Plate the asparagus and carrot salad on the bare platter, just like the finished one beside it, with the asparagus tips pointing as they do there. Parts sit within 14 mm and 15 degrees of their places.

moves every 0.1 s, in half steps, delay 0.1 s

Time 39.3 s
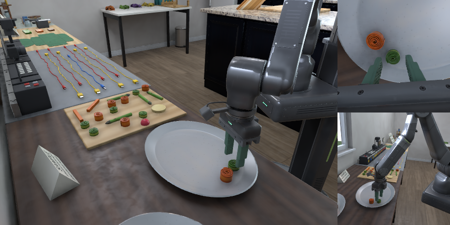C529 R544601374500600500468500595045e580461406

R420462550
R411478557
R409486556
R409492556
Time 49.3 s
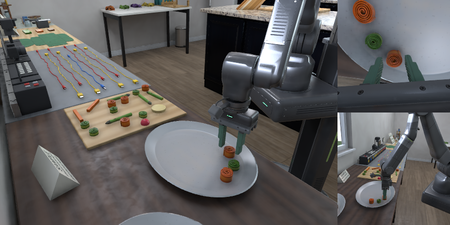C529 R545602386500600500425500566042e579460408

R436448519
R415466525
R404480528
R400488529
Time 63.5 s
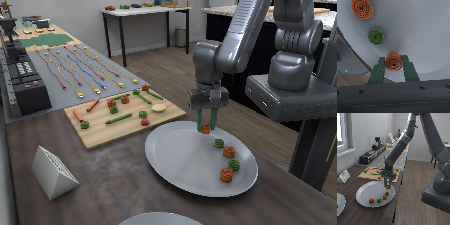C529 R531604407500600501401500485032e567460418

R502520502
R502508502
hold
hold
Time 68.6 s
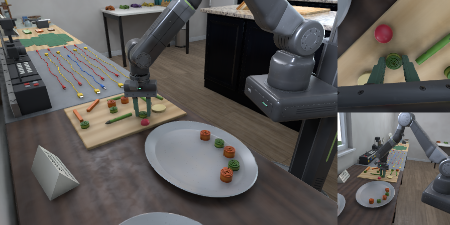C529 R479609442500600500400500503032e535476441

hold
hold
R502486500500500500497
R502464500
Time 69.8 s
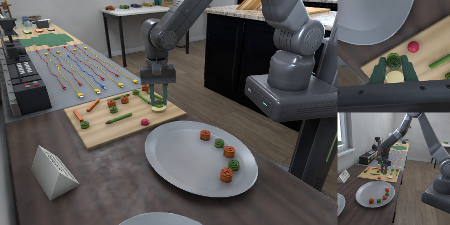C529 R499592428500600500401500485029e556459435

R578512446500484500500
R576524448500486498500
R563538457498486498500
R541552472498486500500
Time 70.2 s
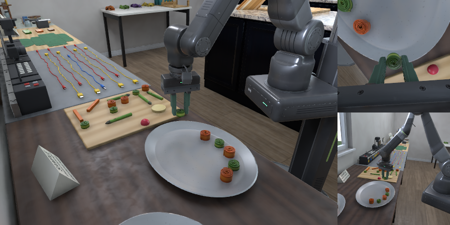C529 R514595417500600501403500475029e562458429

R522554486
R509546495500496500500
R502536500
R500524502
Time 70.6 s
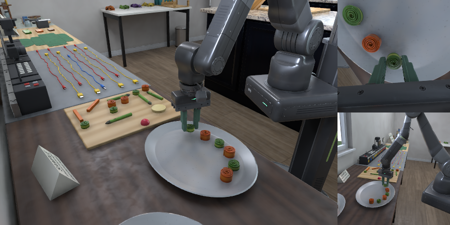C529 R520606413500600500405500468029e558464421

R502512502
hold
hold
R502500502500500500515
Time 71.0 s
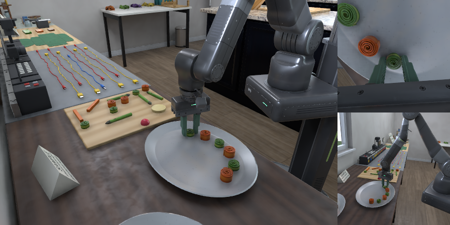C529 R519610413500600500405500468029e556466420

hold
hold
hold
hold
hold
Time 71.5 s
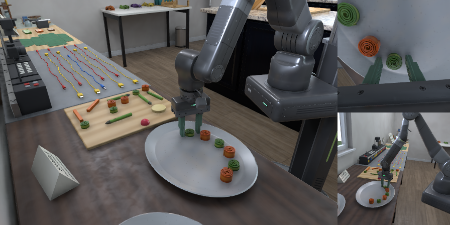C529 R520610413500600501405500468044e556466420

R500484500
R500458500
R489440511498504500500
R467436527498508500500
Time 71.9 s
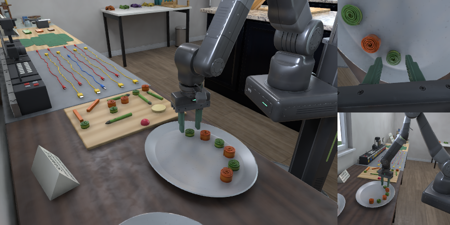C529 R518602413500600500405500469044e560461424

R441446542500510500500
R426462554502510500500
R415478559500512500500
R413486561500512500500
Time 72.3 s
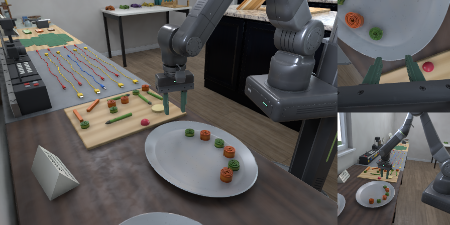C529 R505594422500600500403500475044e559459431

R413492563500512500500
R413496563500510500500
R411496563502510502500
R413498563502512502500
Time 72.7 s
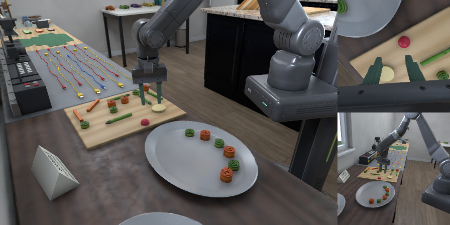C529 R482592438500600500401500485044e546466441

R413500561500512500500
R411502561500512500500
R413504561500510502500
R413504561500510502500
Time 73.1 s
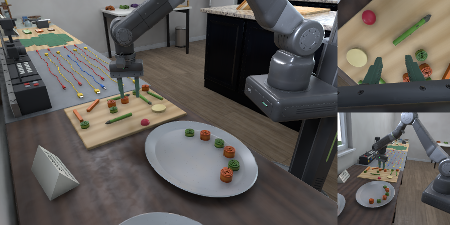C529 R463593452501600500400501494044e534475449

R419508558500512502500
R430514549502510502500
R450516535502508500500
R472518519
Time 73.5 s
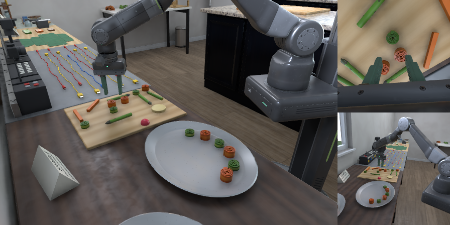C529 R447596462501600500400501501044e525487454

R489514509500502502500
R498506504
hold
hold
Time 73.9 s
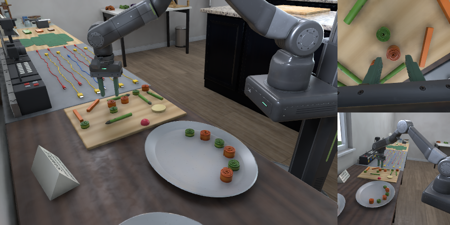C529 R445598464500600500400500502044e523489455

R502498498
hold
hold
R502498498
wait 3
R502510500
R502524500
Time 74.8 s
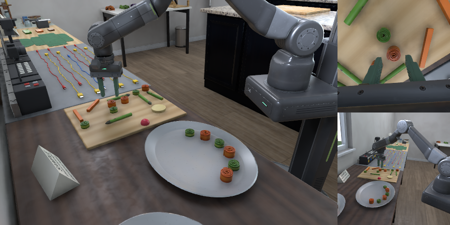C529 R445598463500600500400500502044e523490455

R502534500
R502536500
R502532500
R502520500
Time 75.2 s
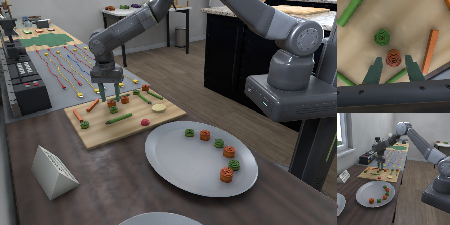C529 R445606463500600500400500502044e521494455

R502508500
hold
hold
hold
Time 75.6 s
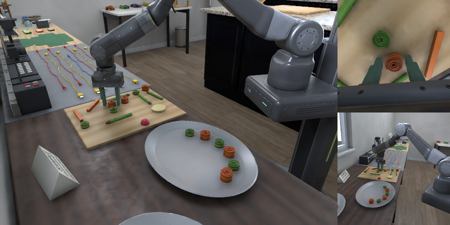C529 R445608463500600500400500502044e520495455

R502498500500500500497
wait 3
R502498500500500500497
hold
R502498500500500500497
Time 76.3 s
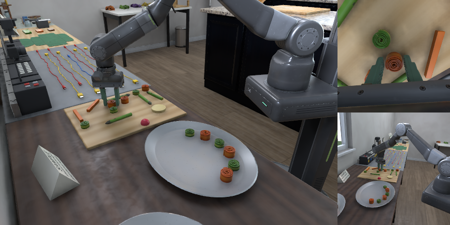C529 R446608463500600500400500502038e520495455

hold
R500500500500500500497
hold
R502498500500500500497
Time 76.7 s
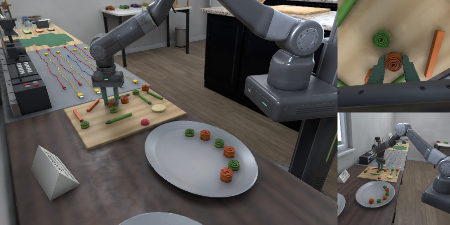C529 R445608463500600500400500502032e520495455

hold
hold
hold
R502486498
R502460498
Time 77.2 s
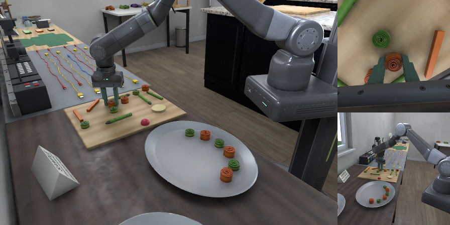C529 R445608464500600500400500502031e520495455

R513442491500506502500
R533436473500516500500
R553444456500522500500
R569462441500522500500
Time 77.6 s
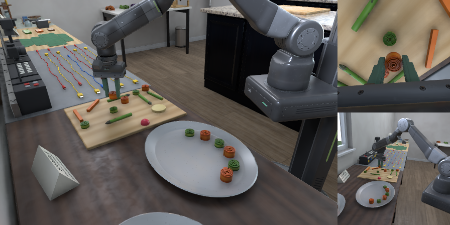C529 R452595458500600500401500512031e528483452

R578478434500522500500
R580486430500522500500
R580490430500524498500
R580494432500524498500
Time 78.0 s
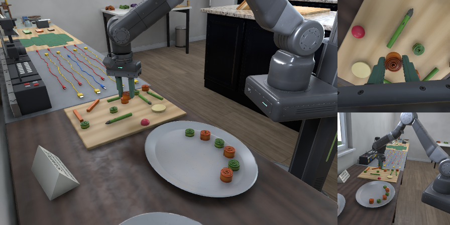C529 R469591443500600500405500530031e539471444

R580498432500522500500
R582500432500522500500
R582504432498524500500
R580506432498524500500
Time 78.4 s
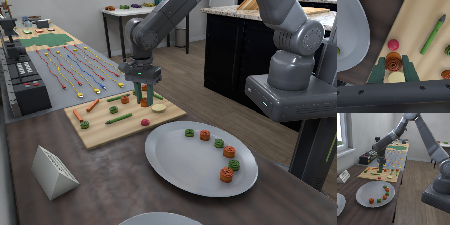C529 R487592427499600500411499546031e549464436

R580512434500522498500
R578520434500522498500
R567534443498522500500
R549546459498520500500
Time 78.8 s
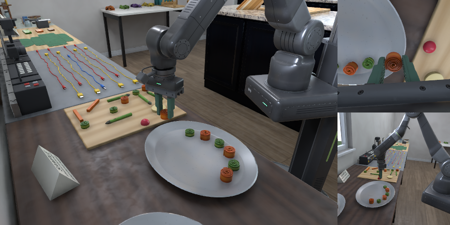C529 R503597413500600500421500561031e556463427

R531552477500514500500
R513548493500506500500
R504536500
R500524502
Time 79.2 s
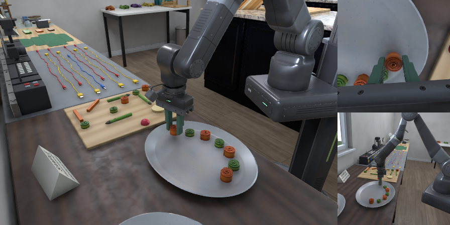C529 R507606410500600500425500566031e554467422

R500512502
R502504502
hold
hold
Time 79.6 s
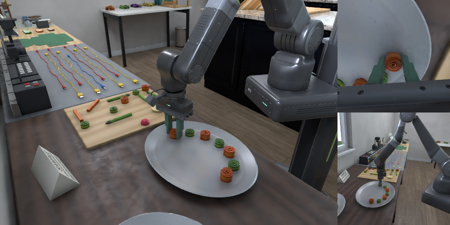C529 R507609410500600500425500566031e551470420

hold
hold
hold
R500498504
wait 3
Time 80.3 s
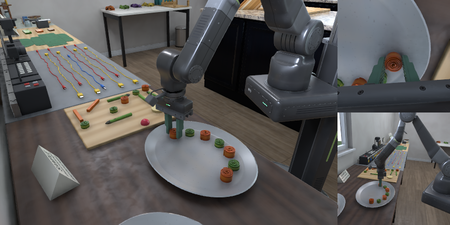C529 R507609410500600500425500566031e551470421

R502500500500500500511
hold
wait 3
R502498502
R502484502
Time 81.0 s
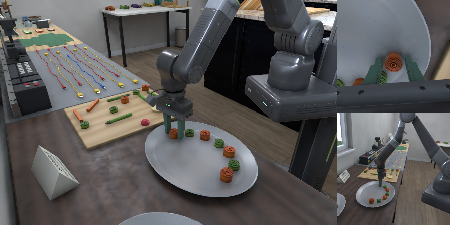C529 R507609410500600500425500566042e551470421

R500462502
R491444509
R473436523
R451444539
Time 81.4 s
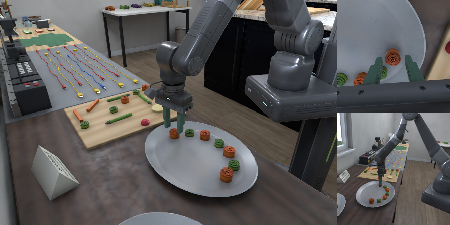C529 R505600412500600500425500566042e555464426

R432462551
R423478558
R421488560
R421492562
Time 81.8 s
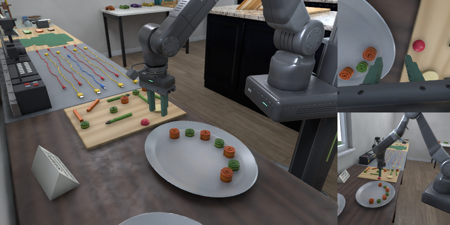C529 R490593423500600500425500566042e549465434

R421496562
R421498560
R421500560
R421502560
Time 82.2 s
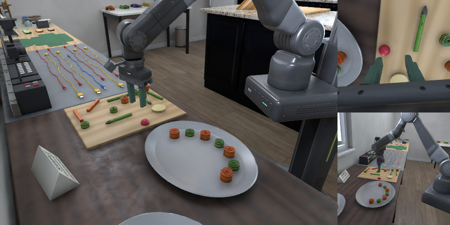C529 R472592436500600500425500566042e539472441

R421506560
R428510554
R438514548
R456516533
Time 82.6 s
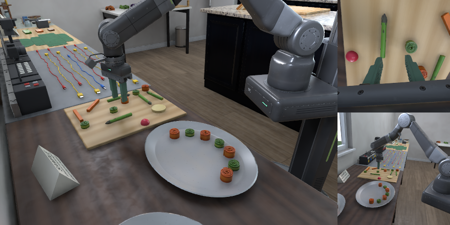C529 R455594449501600500425500566042e529483448

R476518519
R491514507
R498506502
hold
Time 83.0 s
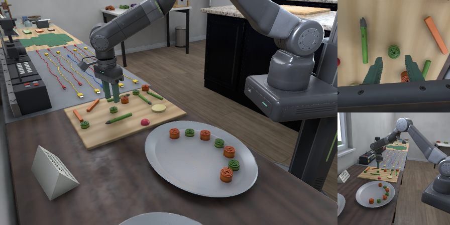C529 R449598453500600500425500566042e526487449

hold
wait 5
R502510500
R502524500
R502536500
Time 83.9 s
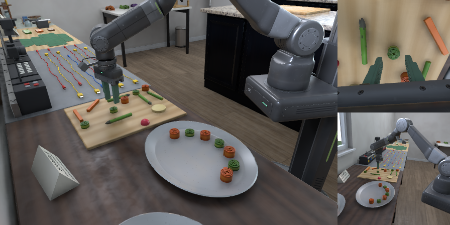C529 R450600453500600500425500566042e525488449

R500538500
R502534500
R502522500
R502510500
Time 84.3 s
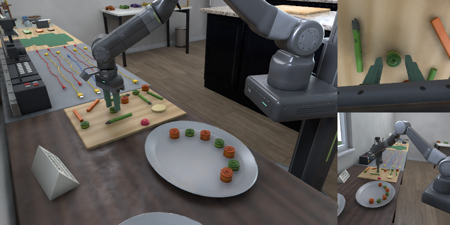C529 R449608453500600500425500566042e523492448

hold
hold
R502498500500500500497
R502498500500500500496
hold
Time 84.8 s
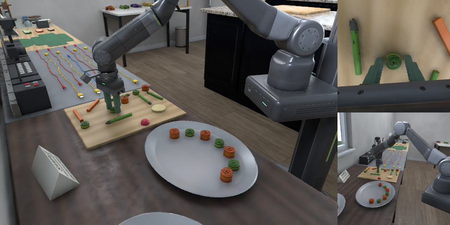C529 R449609453500600500425500566042e523493448

hold
R502498500500500500497
hold
R502498500500500500497
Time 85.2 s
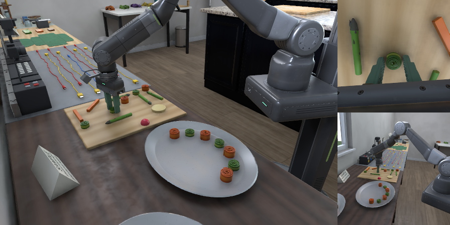C529 R450609453500600500425500566035e523493448

hold
R502498500500500500497
hold
R500498500500500502497
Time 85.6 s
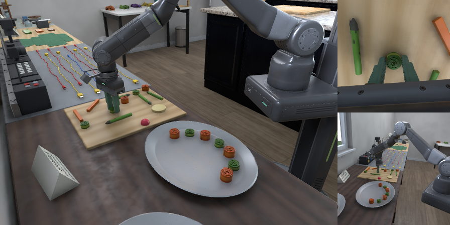C529 R450609453500600500425500566030e523493448

hold
R502494500
R502472500
R504448496
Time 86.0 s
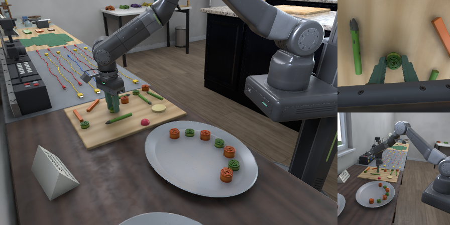C529 R449606453500600500425500566029e523491448

R522436478
R543438456
R561452438
R570472427
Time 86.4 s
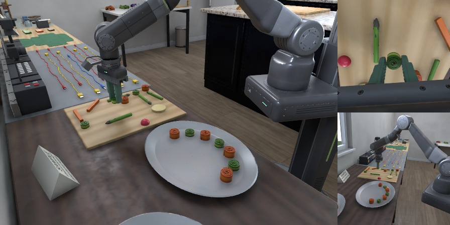C529 R456595446499600500425499566029e529482446

R575486422
R577492422
R577494424
R577498422
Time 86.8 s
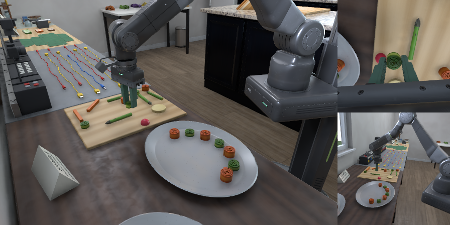C529 R474592426499600500425499566029e543470435

R577502422
R577508422
R575516424
R570526427
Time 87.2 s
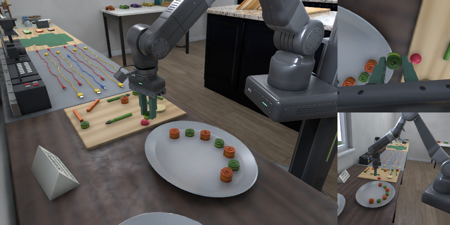C529 R491594409499600501425499566029e552467426

R556538444
R538550464
R518552484
R506546497
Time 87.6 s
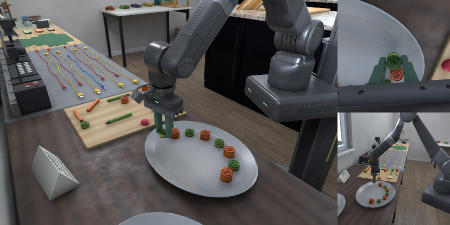C529 R499603400500600501425499566029e553469419

R502532502
R502520502
R502508502
hold
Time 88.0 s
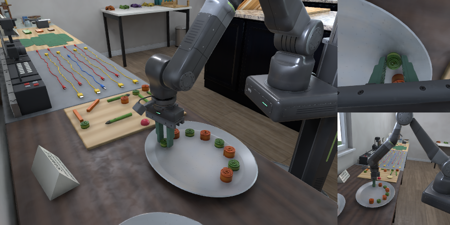C529 R500610399500600500425499566029e550474416

hold
hold
hold
R500498504
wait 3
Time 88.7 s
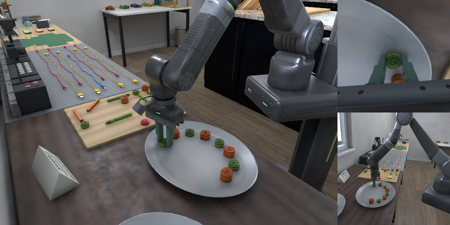C529 R499610400500600500425500566029e550474416

R502500500500500500515
hold
hold
R502498502
R502482502
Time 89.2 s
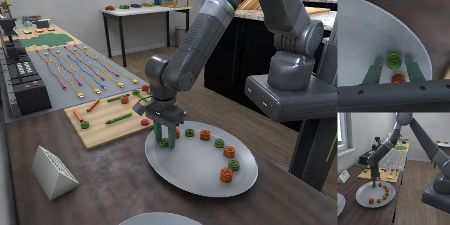C529 R500610400500600500425500566044e550474416

R502456502
R498440518498498500500
R491436547498492500500
R484446575500486500500
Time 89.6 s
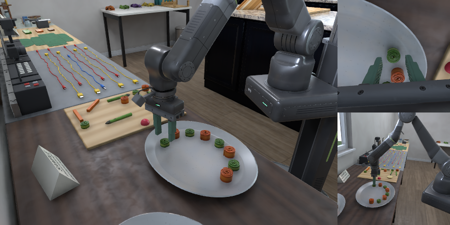C529 R499600402500600500424500565044e554467422

R480462594500484500500
R476478606500484500500
R476488610502486500500
R476492608502486500500
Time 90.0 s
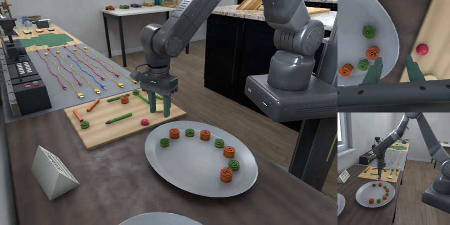C529 R494593424500600499417500555044e552462435

R476496608500486500500
R476498610500486500500
R476498610502484500500
R476498608502484500500
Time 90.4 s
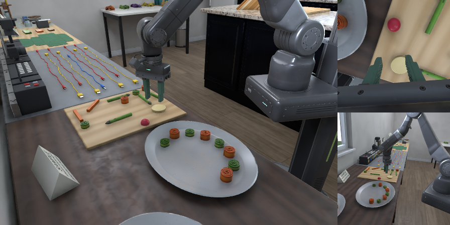C529 R489592445500600499412500547044e548462445

R476498606500486500500
R476500608500486500500
R476502608502486500500
R478504608502486500500
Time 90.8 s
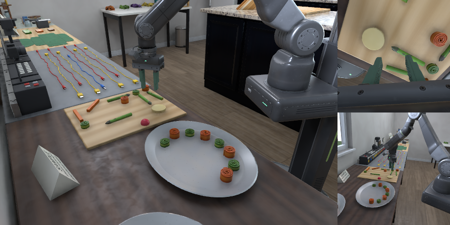C529 R483593472501600499406501535044e543465461

R476506606500484502500
R477508598500486502500
R483512585502488500500
R487516563502490500500
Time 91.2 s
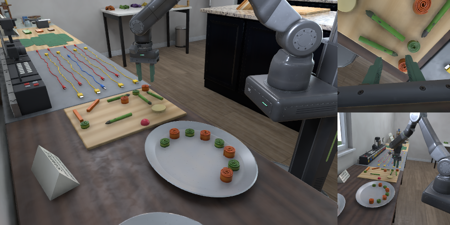C529 R477594495500600499403500524044e538470473

R492518535502492500500
R498514516
R502506504
R502500500
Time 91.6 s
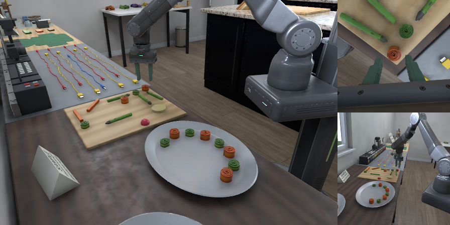C529 R476598502500600500402500520044e536473476

hold
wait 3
R502498496
hold
hold
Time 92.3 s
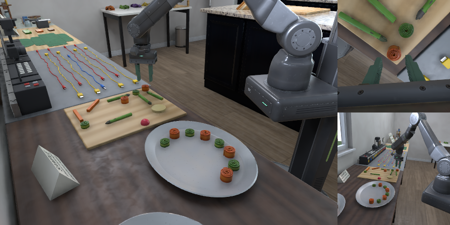C529 R476598502500600500402500520044e536473476

hold
R500510498
R500524500
R502534500
R502536500
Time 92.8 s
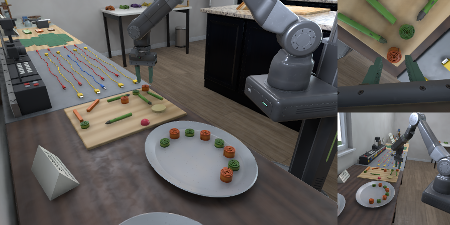C529 R476602502500600500402500520044e533476477

R502530498
R502520498
R502510498
hold
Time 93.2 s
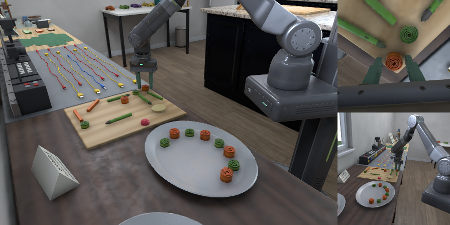C529 R476608502500600500402500520044e531479477

hold
hold
R502498500500500502497
R502498500500500500496
R502498500500500500500
